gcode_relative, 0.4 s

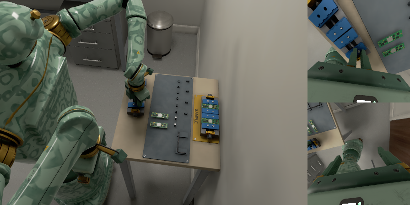R 348 -212 1155, 0 0 -100, 0 -100 0, 110. L 388 161 905, 1 -1 -100, 72 -69 1, 12. Base. Camera 525 -419 1804, -6 55 -83, 99 13 1

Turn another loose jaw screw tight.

T2 G91 G1 X0.8 Y0.1 Z-1.4 A0.0 B0.3 C0.4 S12.0
